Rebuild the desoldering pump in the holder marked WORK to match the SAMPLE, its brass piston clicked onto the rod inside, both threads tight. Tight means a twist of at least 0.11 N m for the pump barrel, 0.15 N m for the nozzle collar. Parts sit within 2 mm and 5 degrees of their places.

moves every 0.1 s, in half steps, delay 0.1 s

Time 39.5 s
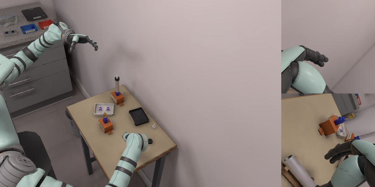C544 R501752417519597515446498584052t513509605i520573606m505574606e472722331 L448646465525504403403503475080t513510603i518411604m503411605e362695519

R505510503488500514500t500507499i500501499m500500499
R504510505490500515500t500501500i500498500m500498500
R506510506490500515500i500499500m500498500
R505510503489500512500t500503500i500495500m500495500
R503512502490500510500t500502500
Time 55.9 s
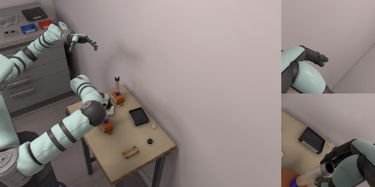C544 R466729458500600499593501538020t513523604i521557606m505554605e472665379 L448647465525504403403503475080t513510603i518411604m503411605e362695519

R499498497501392503500m500502500
R499498497501392503500
R500498496502392501500t500499500m500502500
R502498497502392501500i499500499
R501498498501392503500
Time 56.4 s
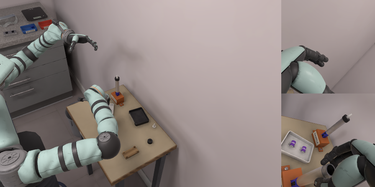C544 R465729457501600499524501597023t513522604i521559606m505556605e479677364 L447646465525504403403503475080t513510603i518411604m503411605e362695519

R500498500500392504500t500499500
R500498500500392504500m501501501
R497498501500392504500
R496498500501392503500i500499500
R496494500501390503500
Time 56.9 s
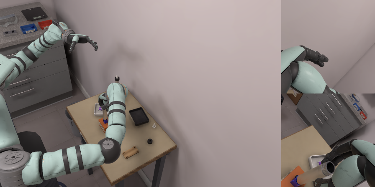C544 R467729457501600500429501570025t512521604i520559605m505558605e478690371 L448647465525504403403503475080t513510603i518411604m503411605e362695519

R496494500499408502500e445508600
R494498499499452502500
R495500497498486499500
hold
R498496495
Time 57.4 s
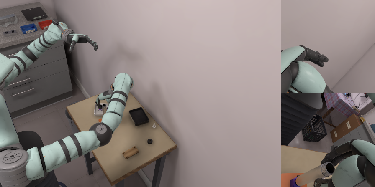C544 R466729458500600500401500514024t512521604i520558605m506558606e470692388 L447646465525504403403503475080t513510603i518411604m503411605e362695519

Rt500504500i500496500m500495499
hold
R497496498500502500500t500504500i500496500m500495500e496512507
R497496496500504500500t500504500i500496500m500496500e497516505
R500498496500506500500t501503500i500499500m500499500e499510502
